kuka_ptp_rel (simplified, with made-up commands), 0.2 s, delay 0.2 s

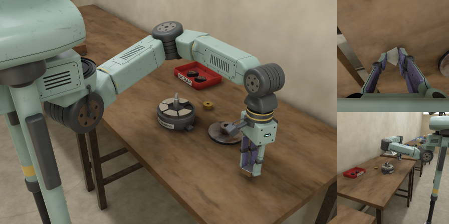R joints -17 101 83 112 77 88 103, 568 -308 812, -2 -7 -100, 31 95 -7, 29. Torso joints 546. Base. Camera 6 -694 1404, 50 67 -55, 81 -59 0

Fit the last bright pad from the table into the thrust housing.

PTP_REL {A1 -4.46, A2 2.64, A3 -0.82, A4 2.67, A5 -1.63, A6 -1.11, A7 -17.84}
GRIP(0.0)
